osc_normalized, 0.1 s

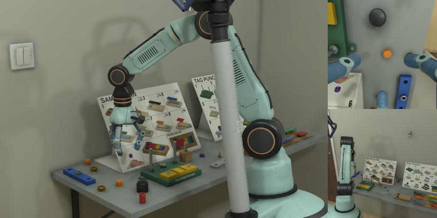R 384 195 142, -1 -1 -100, 49 87 -2, 69, tips 0 -42 147, 37 21 147, -37 21 147. Base. Camera -838 1209 685, 69 -68 -25, -70 -71 0

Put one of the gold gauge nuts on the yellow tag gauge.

[0.041, 0.114, -0.067, 0.003, -0.016, 0.153, 0.04, 0.000, 0.000, 0.000, 0.000, 0.000, 0.000, 0.000, 0.000, 0.000, 0.000, 0.000, 0.000]
